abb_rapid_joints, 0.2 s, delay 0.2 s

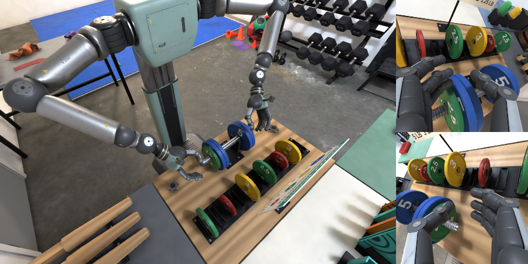R joints 89 68 -126 114 -3 -8 -161, 565 -212 186, 58 54 -61, 35 -84 -41, 28, tips 0 -23 144, 23 23 146, 0 23 146, -23 22 146. L joints 85 57 -122 117 0 -20 -158, 569 119 193, 60 -55 -59, -37 -83 41, 29, tips 0 24 145, 23 -36 146, 0 -23 147, -23 -23 147. Torso joints 842. Base. Camera 874 -417 866, -52 36 -77, 62 78 -5
T_ROB_R: MoveAbsJ [88.8,68.4,-125.8,114.2,-2.8,-7.6,-161.3], vmax, fine, tool0;
T_ROB_R: g_MoveTo 27.8;
T_ROB_R: Set_thumb [0.0,-22.9,144.2];
T_ROB_R: Set_index [23.0,22.7,146.3];
T_ROB_R: Set_middle [0.0,22.6,146.4];
T_ROB_R: Set_ring [-23.0,22.2,146.5];
T_ROB_L: MoveAbsJ [84.6,57.4,-121.6,116.8,-0.3,-20.3,-158.2], vmax, fine, tool0;
T_ROB_L: g_MoveTo 28.6;
T_ROB_L: Set_thumb [0.0,23.6,144.5];
T_ROB_L: Set_index [23.0,-35.8,146.5];
T_ROB_L: Set_middle [0.0,-22.7,146.6];
T_ROB_L: Set_ring [-23.0,-22.7,146.6];
Set_torso [842.0];
Set_base [0.0,0.0,0.0];

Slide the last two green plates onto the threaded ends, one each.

T_ROB_R: MoveAbsJ [89.7,63.8,-124.2,111.1,-8.7,-23.9,-157.8], vmax, fine, tool0;
T_ROB_R: g_MoveTo 28.1;
T_ROB_R: Set_thumb [0.0,-23.4,144.8];
T_ROB_R: Set_index [23.0,22.6,146.3];
T_ROB_R: Set_middle [0.0,23.0,146.5];
T_ROB_R: Set_ring [-23.0,22.6,146.5];
T_ROB_L: MoveAbsJ [82.7,40.7,-117.1,112.0,-11.1,-46.4,-146.7], vmax, fine, tool0;
T_ROB_L: g_MoveTo 25.4;
T_ROB_L: Set_thumb [0.0,20.1,143.8];
T_ROB_L: Set_index [23.0,-25.8,146.1];
T_ROB_L: Set_middle [0.0,-20.3,146.3];
T_ROB_L: Set_ring [-23.0,-20.3,146.2];
Set_base [0.0,0.1,0.0];
